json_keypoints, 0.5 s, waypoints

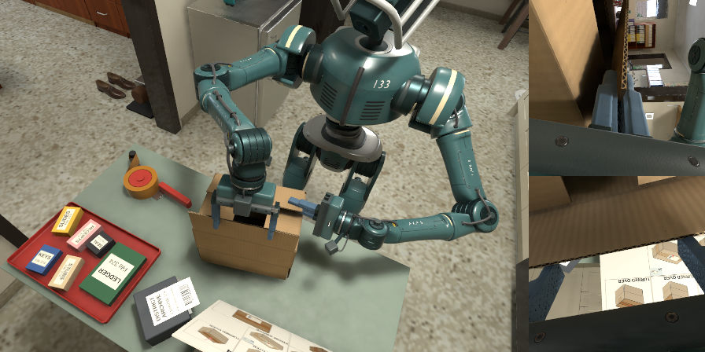R 598 -87 286, 26 8 -96, -26 96 1, 110. L 438 -28 212, 0 -100 -8, -31 -8 95, 3. Base. Camera 889 70 893, -57 -24 -79, -44 89 6
{"right": {"points": [567.4, -96.2, 402.1, 615.3, -149.7, 286.1, 581.3, -24.6, 286.9]}, "left": {"points": [438.2, 92.1, 222.4, 434.8, -28.4, 223.0, 441.8, -26.6, 201.6]}, "base": [0.0, 0.0, 0.000]}

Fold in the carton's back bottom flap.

{"right": {"points": [515.7, -110.6, 390.1, 563.4, -163.9, 274.0, 529.4, -38.8, 274.9]}, "left": {"points": [438.0, 92.1, 219.6, 435.5, -28.3, 218.0, 441.7, -26.5, 198.9]}, "base": [-0.1, 0.0, 0.000]}
